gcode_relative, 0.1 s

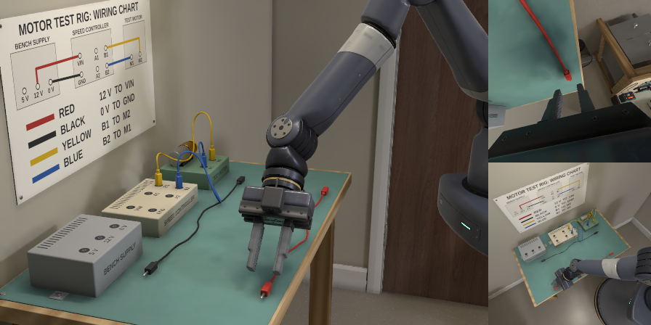R 591 271 46, 30 64 -71, -91 43 0, 31. Base. Camera 730 1176 524, -11 -94 -32, -99 12 -1

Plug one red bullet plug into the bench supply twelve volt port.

G91 G1 X-2.2 Y1.0 Z-6.8 A0.0 B0.0 C0.0 S21.7
